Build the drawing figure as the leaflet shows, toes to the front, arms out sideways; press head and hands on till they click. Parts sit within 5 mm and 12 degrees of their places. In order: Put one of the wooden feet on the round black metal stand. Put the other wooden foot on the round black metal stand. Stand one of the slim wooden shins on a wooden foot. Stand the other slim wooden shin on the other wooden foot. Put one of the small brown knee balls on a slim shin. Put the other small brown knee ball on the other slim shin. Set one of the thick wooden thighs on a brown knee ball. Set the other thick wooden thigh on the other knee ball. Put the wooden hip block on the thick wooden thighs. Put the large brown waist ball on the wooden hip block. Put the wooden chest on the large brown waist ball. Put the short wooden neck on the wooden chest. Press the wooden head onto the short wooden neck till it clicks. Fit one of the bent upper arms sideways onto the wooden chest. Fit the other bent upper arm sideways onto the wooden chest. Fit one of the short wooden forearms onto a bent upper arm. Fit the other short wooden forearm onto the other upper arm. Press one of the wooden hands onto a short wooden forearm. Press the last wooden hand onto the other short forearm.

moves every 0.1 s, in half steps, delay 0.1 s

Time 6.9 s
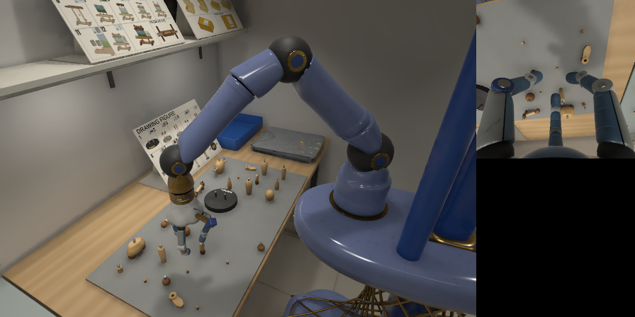C530 R464645383501600501407501463043t500468647i524514646m476514646e527531404

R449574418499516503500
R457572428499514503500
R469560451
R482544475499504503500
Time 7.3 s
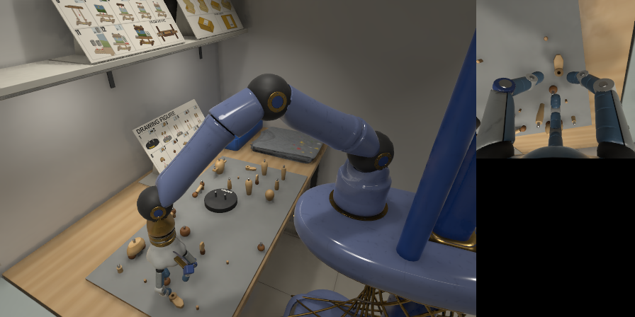C530 R455661367501600501404501474043t500470647i525515646m475515646e515547393

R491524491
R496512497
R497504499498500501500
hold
